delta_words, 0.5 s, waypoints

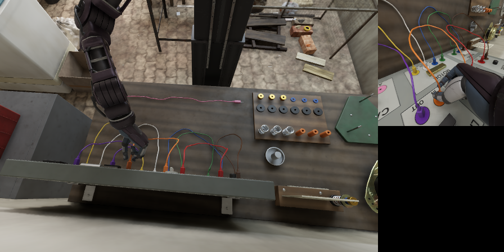R -189 524 105, -40 58 -71, 86 50 -7, 4, tips 12 27 105, 13 51 106, 5 36 63, -8 34 55, -18 33 50. Base. Camera 739, -2 93 36, 100 3 0

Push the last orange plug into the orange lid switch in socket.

R right 1 up 4 near 2 close 4t501510499i501492499m500500500r500500500l500500500 B500500500
